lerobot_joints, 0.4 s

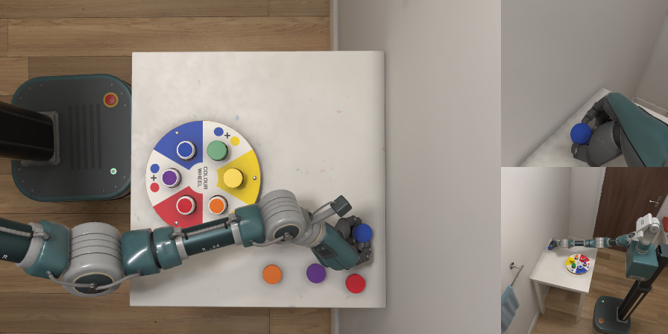R joints 45 22 -36 54 -2 -53 110, 776 -279 24, 58 22 -79, 35 -94 0, 20, tips 15 21 124, 15 69 125, 7 44 69, -10 40 62, -21 39 56. Torso joints 694. Camera 589 -172 1052, -2 3 -100, 100 -4 -3
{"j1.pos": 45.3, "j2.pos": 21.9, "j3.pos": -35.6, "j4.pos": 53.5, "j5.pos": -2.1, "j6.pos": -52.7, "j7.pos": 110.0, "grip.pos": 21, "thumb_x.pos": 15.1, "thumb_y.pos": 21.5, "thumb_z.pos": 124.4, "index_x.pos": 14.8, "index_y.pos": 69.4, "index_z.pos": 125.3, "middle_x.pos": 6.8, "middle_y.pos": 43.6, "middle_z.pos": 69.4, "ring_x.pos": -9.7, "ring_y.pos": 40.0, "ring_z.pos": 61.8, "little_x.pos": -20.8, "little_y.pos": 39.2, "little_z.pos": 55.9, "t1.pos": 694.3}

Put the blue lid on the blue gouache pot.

{"j1.pos": 39.0, "j2.pos": 28.5, "j3.pos": -35.1, "j4.pos": 76.8, "j5.pos": 1.0, "j6.pos": -66.5, "j7.pos": 109.6, "grip.pos": 5, "thumb_x.pos": 15.1, "thumb_y.pos": 27.5, "thumb_z.pos": 123.4, "index_x.pos": 16.0, "index_y.pos": 63.0, "index_z.pos": 124.5, "middle_x.pos": 6.8, "middle_y.pos": 43.6, "middle_z.pos": 66.4, "ring_x.pos": -9.7, "ring_y.pos": 40.0, "ring_z.pos": 58.8, "little_x.pos": -21.0, "little_y.pos": 40.2, "little_z.pos": 54.0, "t1.pos": 695.0}
